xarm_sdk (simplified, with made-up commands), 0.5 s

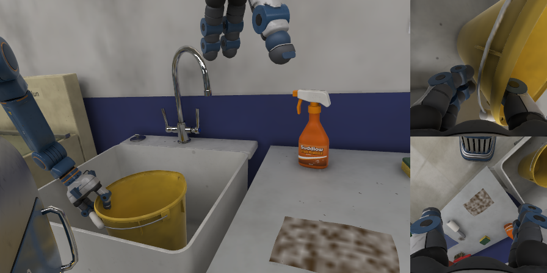R 446 35 1228, 0 0 -100, 0 100 0, 115, tips 0 -72 116, 15 70 117, -15 70 117. L 203 564 774, 48 -24 -85, 79 -31 53, 11, tips 0 17 116, 15 -16 117, -15 -16 117. Camera 275 -274 1243, 32 89 -34, 92 -37 -11
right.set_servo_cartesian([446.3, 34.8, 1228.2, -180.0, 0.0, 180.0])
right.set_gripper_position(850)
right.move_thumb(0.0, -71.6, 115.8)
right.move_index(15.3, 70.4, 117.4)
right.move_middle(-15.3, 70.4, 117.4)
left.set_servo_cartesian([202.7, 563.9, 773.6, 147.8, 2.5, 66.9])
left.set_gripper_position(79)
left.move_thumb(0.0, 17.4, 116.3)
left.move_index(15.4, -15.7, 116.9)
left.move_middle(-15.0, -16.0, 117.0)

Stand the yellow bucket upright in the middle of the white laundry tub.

right.set_servo_cartesian([446.4, 34.8, 1228.2, -180.0, 0.0, 180.0])
left.set_servo_cartesian([202.0, 564.0, 779.1, 147.8, 2.5, 66.9])
left.set_gripper_position(99)
left.move_thumb(0.0, 18.7, 116.5)
left.move_index(15.4, -16.8, 117.0)
left.move_middle(-15.1, -17.1, 117.1)
